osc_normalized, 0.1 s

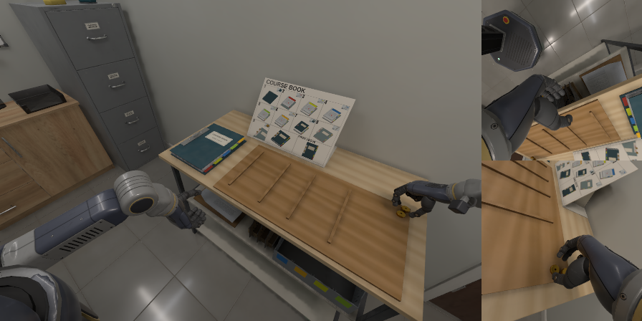R 584 -447 54, 0 1 -100, 83 56 1, 34, tips 15 22 125, 24 71 125, 6 71 125, -10 40 66, -21 39 60. L 446 216 102, 83 -34 -43, 43 -9 90, 47, tips 15 -16 124, 21 -78 125, 4 -78 125, -13 -78 122, -28 -80 109. Base. Camera 116 15 596, 73 14 -66, 19 -98 0

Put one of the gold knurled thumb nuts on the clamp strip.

[0.004, -0.008, -0.006, 0.000, 0.000, 0.000, 0.29, 0.000, 0.000, 0.000, 0.000, 0.000, 0.000, 0.000, 0.000, 0.000, 0.000, 0.000, 0.000, 0.000, 0.000, 0.000, 0.000, 0.000, 0.000, 0.000, 0.000, 0.000, 0.02, 0.000, 0.000, 0.000, 0.000, 0.000, 0.000, 0.000, 0.000, 0.000, 0.000, 0.000, 0.000, 0.000, 0.000, 0.000, 0.000, 0.000, 0.000]
